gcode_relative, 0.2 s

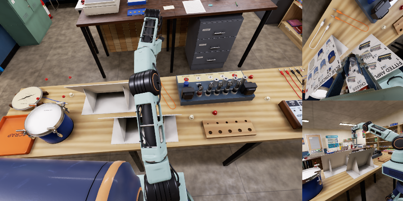R 607 19 315, -23 13 -96, -51 -86 1, 24. Base. Camera -33 0 945, 57 2 -82, -5 -100 -6

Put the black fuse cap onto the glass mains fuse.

G91 G1 X0.0 Y0.0 Z0.0 A0.0 B0.0 C0.0 S16.0
M100 (base) 18.6 -30.9 -0.1
